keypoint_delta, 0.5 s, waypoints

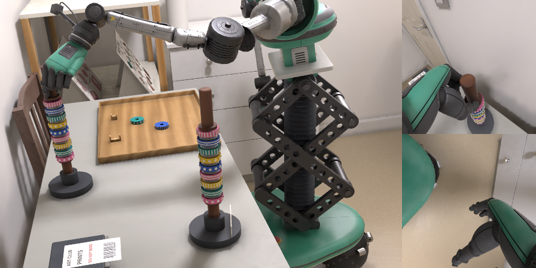R 285 942 2113, 69 70 -18, -59 69 43, 96, tips 15 -12 123, 21 106 124, 4 106 125, -13 107 122, -28 104 102. L -411 410 1233, -41 90 15, 36 1 93, 11, tips 17 -27 124, 16 -60 125, 7 -45 63, -10 -43 56, -22 -41 51. Base. Camera 1460, -3 41 91, 100 7 0

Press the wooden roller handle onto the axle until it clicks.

R500500500501501501501501500t500500500i500500500r500500500 L501500501495499489503499509t503466486i507534482m500500500r500501500l500499500 B500500500
